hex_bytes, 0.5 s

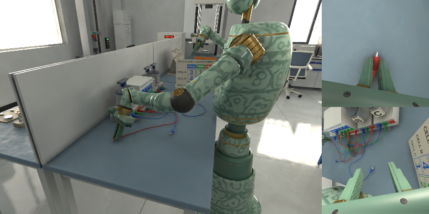R 253 186 1492, -51 75 -42, 1 49 87, 50. L -208 484 746, -31 91 -27, -67 -1 74, 11. Base. Camera 499, 0 40 92, 100 -1 0

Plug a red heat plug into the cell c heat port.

8008008008008008008B28467F46457E5805838FFA800800800
